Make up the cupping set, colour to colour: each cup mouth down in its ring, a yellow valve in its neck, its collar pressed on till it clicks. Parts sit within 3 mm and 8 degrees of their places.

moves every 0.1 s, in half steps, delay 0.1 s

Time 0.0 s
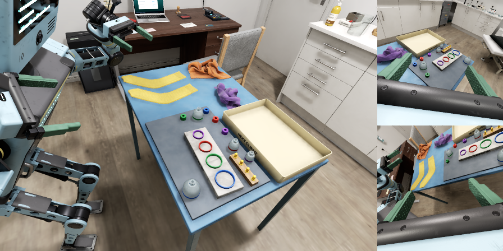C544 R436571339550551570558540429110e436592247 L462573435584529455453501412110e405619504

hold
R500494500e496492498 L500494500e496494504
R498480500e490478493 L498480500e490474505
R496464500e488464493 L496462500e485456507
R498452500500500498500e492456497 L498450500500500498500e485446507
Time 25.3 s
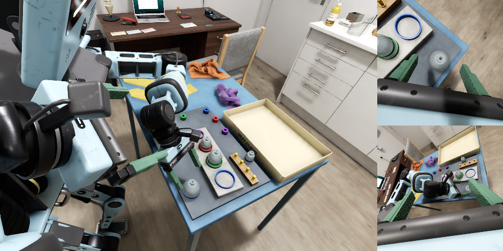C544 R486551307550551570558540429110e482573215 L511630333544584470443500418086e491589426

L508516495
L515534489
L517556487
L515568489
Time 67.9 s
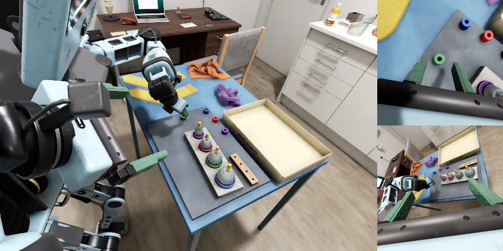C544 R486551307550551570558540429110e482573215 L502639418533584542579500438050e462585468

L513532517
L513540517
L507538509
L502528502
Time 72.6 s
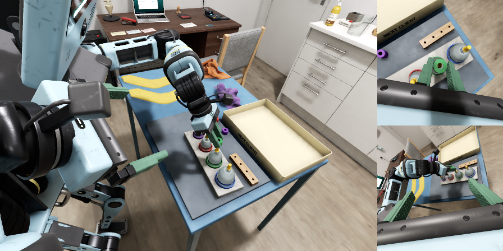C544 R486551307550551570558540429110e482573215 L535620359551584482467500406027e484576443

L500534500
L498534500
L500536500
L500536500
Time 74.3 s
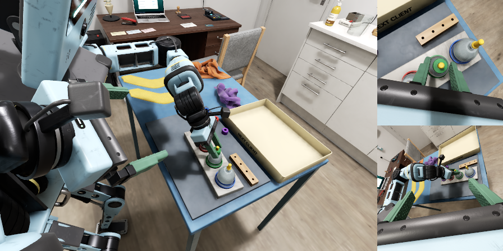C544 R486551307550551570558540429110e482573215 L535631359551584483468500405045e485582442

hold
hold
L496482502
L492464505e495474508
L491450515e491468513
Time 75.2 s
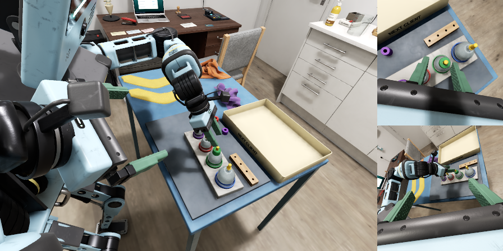C544 R486551307550551570558540429110e482573214 L534619365552584484470500405045e482575447

L528532590498480498503
L531544594500476498500
L533550597500474498500
L534552591500476498500e470522532
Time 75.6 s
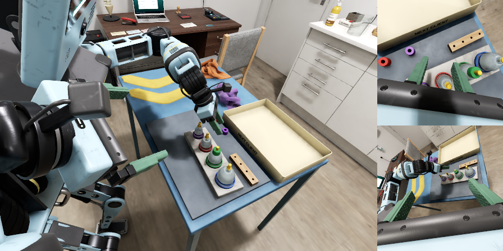C544 R486551307550551570558540429110e482573214 L540625384555583491484500401048e475579457

L530554582500480498500e472520528
L520548558500486498500
L510538531500492500503
L505520512
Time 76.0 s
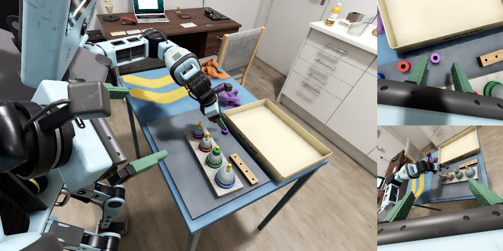C544 R486551307550551570558540429110e482573214 L546636401556583499499500400048e469584462

hold
hold
hold
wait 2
L508508501
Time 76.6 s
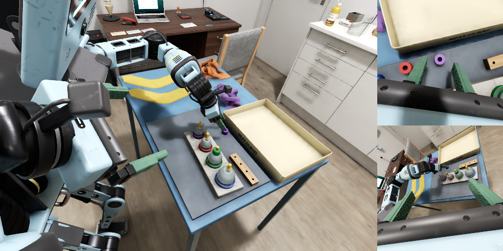C544 R486551307550551570558540429110e482573214 L547639403556583500500500400051e469585462

L516518499
L520534499
L520542499
L512538501
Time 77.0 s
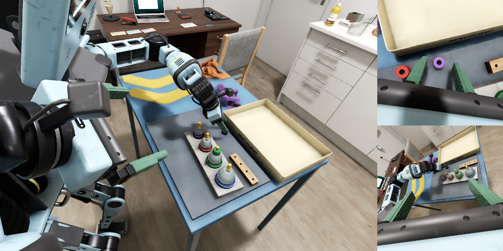C544 R486551307550551570558540429110e482573214 L549643402556583500500500400051e470587461

L504526500
L500512500
L500504500
hold
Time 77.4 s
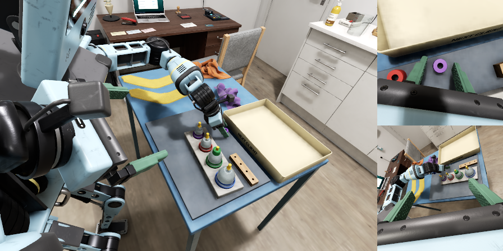C544 R486551307550551570558540429110e482573214 L551649402556583500500500400051e471591460

L500500500500500500460
L500500500500500500460
L500500500500500500460
L500500500500500500469
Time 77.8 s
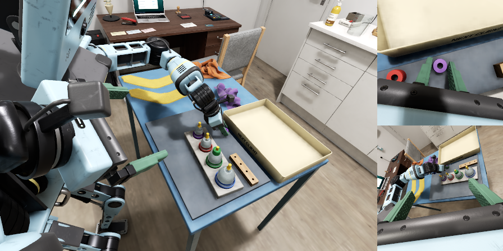C544 R486551307550551570558540429110e482573214 L551649402556583500500500400027e471591460

hold
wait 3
L498484500
L494466500e498476506
L478444492500502500500
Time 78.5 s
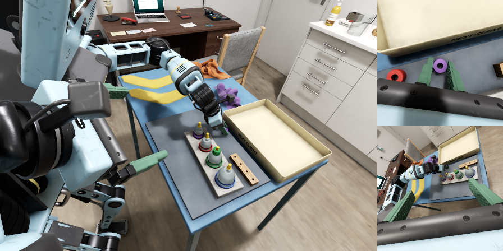C544 R486551307550551570558540429110e482573214 L551648402556583500500500400027e471590460

L459430485500504500500
L441426478500508500500
L432428473500510500500
L428436473500510500500e483466513
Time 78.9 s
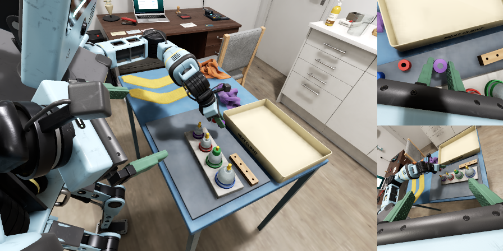C544 R486551307550551570558540429110e482573214 L543634400557582498497500400027e468583463

L432446475500508502500e485466511
L445460480
L463474485500502500500
L482488493500502500500
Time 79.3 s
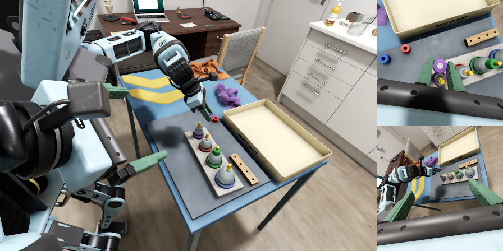C544 R486551307550551570558540429110e482573215 L528622394556583495492500400027e465577466

L496496498
hold
hold
L488504495
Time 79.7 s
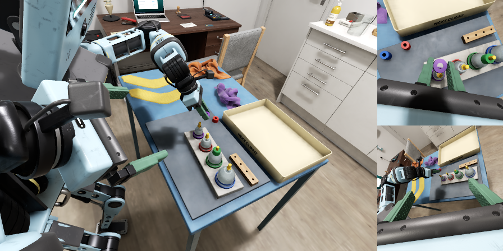C544 R486551307550551570558540429110e482573215 L526620393556583495491500400027e464576466

L479508490
L477518490
L478526492
L488530495
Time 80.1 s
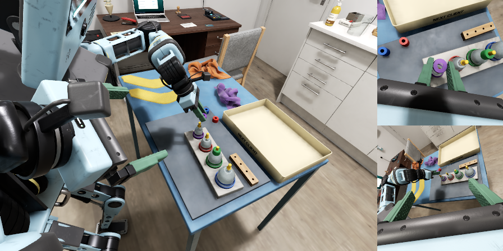C544 R486551307550551570558540429110e482573215 L523622392556583495491500400027e464577466

L496532498
L500532500
L500532500
L500532500e500510500
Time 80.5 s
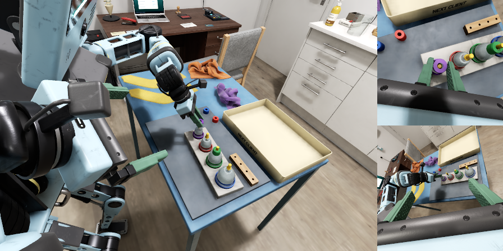C544 R486551307550551570558540429110e482573215 L521629391556583495491500400027e465581466

L500532500500500502500
L500528500500500504500
L498530500
L498532500502500506500
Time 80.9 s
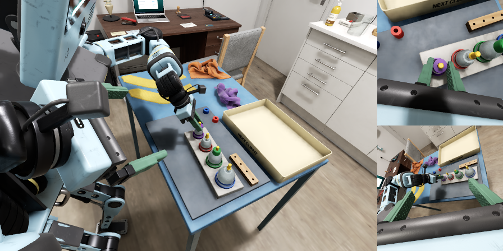C544 R486551307550551570558540429110e482573214 L521633391556582495491500400027e465583466

hold
hold
hold
L498520502500500504500
L498512500500500502500
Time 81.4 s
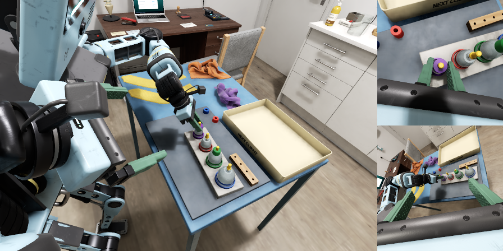C544 R486551307550551570558540429110e482573214 L521634391557582495491500400027e465584466

L498506500
L500502500500500504518
L500500500
hold
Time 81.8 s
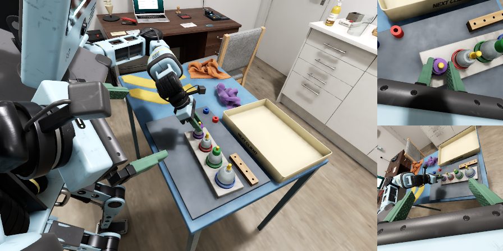C544 R486551307550551570558540429110e482573214 L521634391556583495491500400028e465584466

hold
hold
hold
L496484502
L492468501
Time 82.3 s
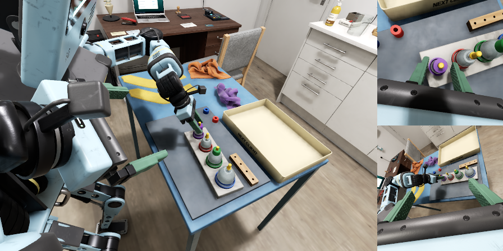C544 R486551307550551570558540429110e482573214 L521634391556583495491500400045e465584466

L491452507e492470505
L495444516500498500500e485464511
L504454528500496500500
L517474541500494500500
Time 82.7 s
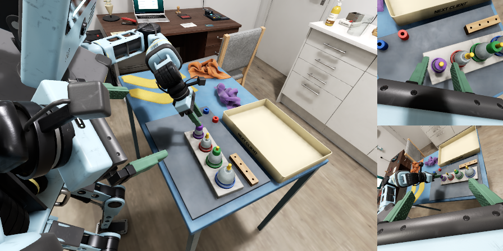C544 R486551307550551570558540429110e482573214 L520624393556583495491500400045e463578468

L532496554500490500500
L542516563500486500500
L549534572500482500500
L551546574500480500503
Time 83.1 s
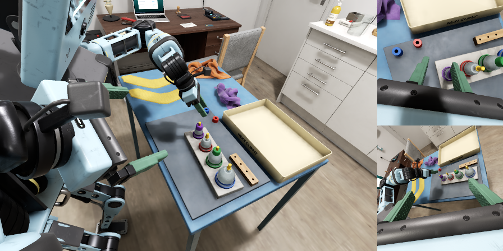C544 R486551307550551570558540429110e482573214 L526623404556583499499500400045e458578471

L547554566500482498500
L538556553500484498500e496518504
L524550534500490500500
L513536517500494500500
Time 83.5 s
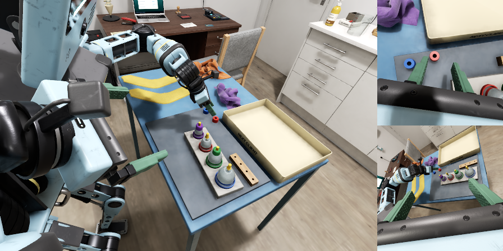C544 R486551307550551570558540429110e482573215 L536634418556583506512500401048e456583473

L504520506
L500506500502500500503
hold
hold
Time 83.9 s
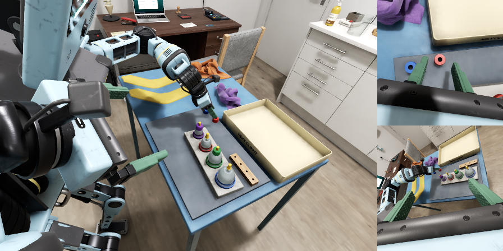C544 R486551307550551570558540429110e482573215 L538639420555583508515500401051e456585472

hold
hold
L508508501
L516520503
L520534503
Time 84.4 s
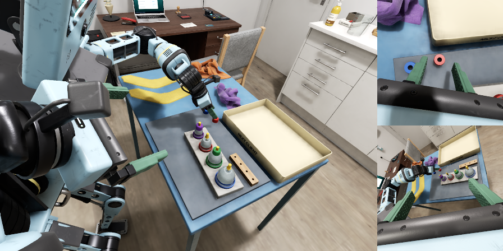C544 R486551307550551570558540429110e482573215 L538639420555583508515500401051e457585472

L520540503
L512536503
L504526500
L500516500
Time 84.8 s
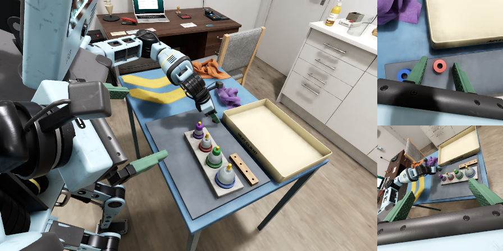C544 R486551307550551570558540429110e482573215 L542647421555583508515500401051e459588470

hold
hold
L500498500498500500460
L500498500498500500460
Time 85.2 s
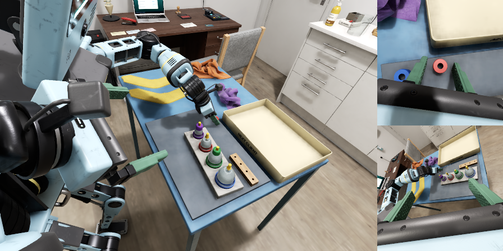C544 R486551307550551570558540429110e482573215 L542649421555583509514501401051e459589470

L500500500500500500460
L500500500500500500464
hold
hold
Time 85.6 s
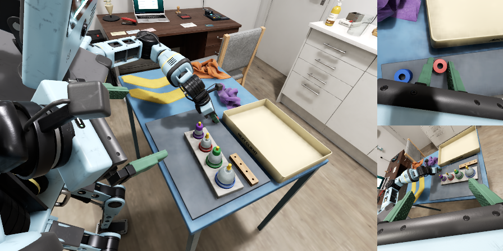C544 R486551307550551570558540429110e482573215 L542649421555583508515500401027e459589470

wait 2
L498486496e502486500
L497468490500502500500
L494450466500508498500
L488442441500514500500
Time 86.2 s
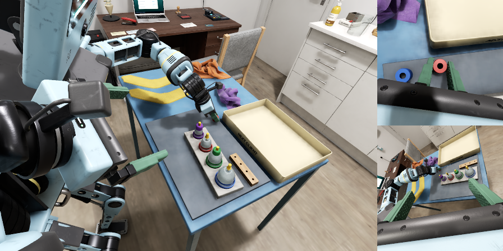C544 R486551307550551570558540429110e482573215 L542645420556583508514500401027e459587470

L485438423502520500500
L484442413502524500500
L483446407500528500500e532472476
L481446406500528500500e534468472
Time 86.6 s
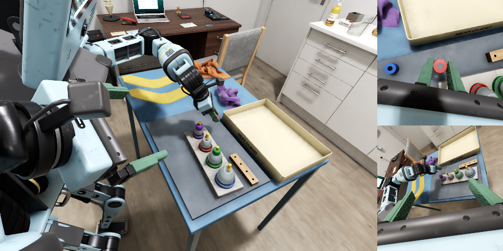C544 R486551307550551570558540429110e482573215 L539633404557582500500500400027e464583467

L482448413500524500500e536472467
L484454419500520502500e534478468
L488464439500514502500e528478470
L493476459500508500500
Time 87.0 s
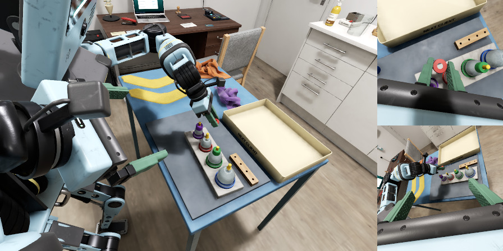C544 R486551307550551570558540429110e482573215 L535621385555583490481500402027e471577460

L495488480
hold
hold
hold
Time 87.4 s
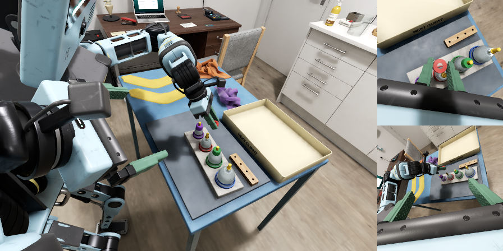C544 R486551307550551570558540429110e482573214 L533618380555583488478500402027e474575457

L491504491
L479506484
L473512480
L475520482
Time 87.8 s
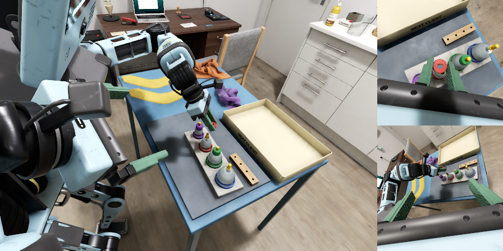C544 R486551307550551570558540429110e482573214 L530619378555583488478500402027e474575457

L485528489
L496532498
L500534500
L500534500
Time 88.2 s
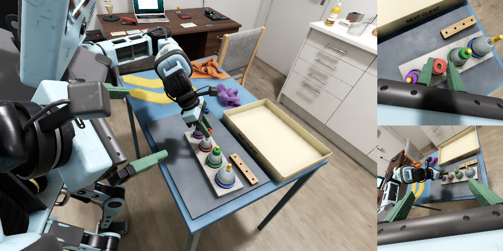C544 R486551307550551570558540429110e482573214 L528625376555583488478500402027e475578456

L500534500e500514502
L500534500500500502500e500514502
L500532500500500504500e502514496
L498532500e502514496
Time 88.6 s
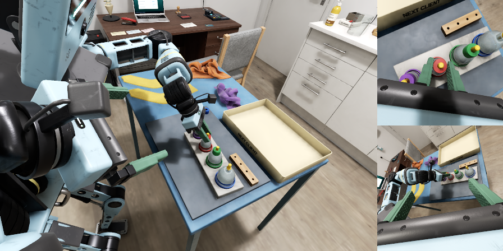C544 R486551307550551570558540429110e482573214 L528631376555583488478500402027e476582455

L498532500e502510498
Le502508498
L498528502501500508500
hold
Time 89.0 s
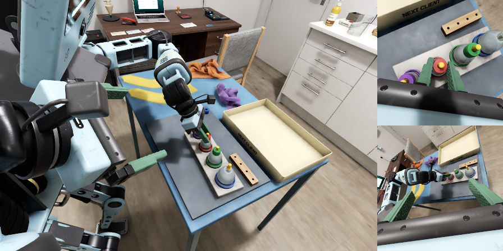C544 R486551307550551570558540429110e482573215 L528632376556582488478500402027e476582456

hold
L500520500500500504500
L500512500500500502500
L500506500
L500500500500500502518
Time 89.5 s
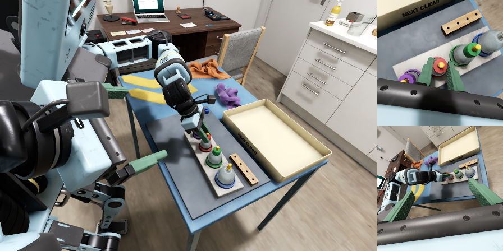C544 R486551307550551570558540429110e482573215 L528632376556582487478500403027e475582456

hold
hold
hold
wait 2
L496482502
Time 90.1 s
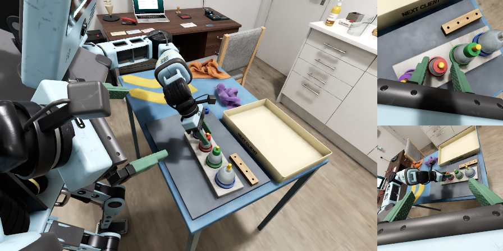C544 R486551307550551570558540429110e482573215 L528632376555583487478500403045e475582456

L492462505
L487450515500498500500
L486448527500496500500
L491460545500492500500
